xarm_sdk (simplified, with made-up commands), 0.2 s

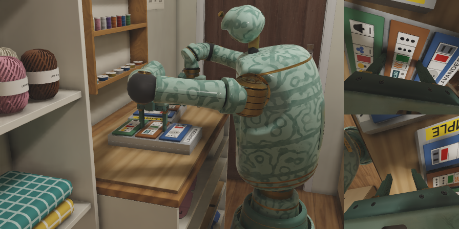R 374 -117 107, -1 0 -100, 100 2 -1, 53. L 468 94 66, 0 0 -100, -100 0 0, 79. Base. Camera 4 1291 532, 29 -90 -31, -95 -31 0
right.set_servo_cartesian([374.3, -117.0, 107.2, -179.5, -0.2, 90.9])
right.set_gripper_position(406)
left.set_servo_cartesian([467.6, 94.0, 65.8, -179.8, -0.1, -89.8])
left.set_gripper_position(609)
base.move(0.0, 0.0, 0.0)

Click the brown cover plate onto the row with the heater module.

right.set_servo_cartesian([374.3, -117.1, 106.8, -179.4, -0.2, 90.9])
left.set_servo_cartesian([468.2, 93.9, 67.3, -180.1, 0.2, -89.8])
left.set_gripper_position(725)
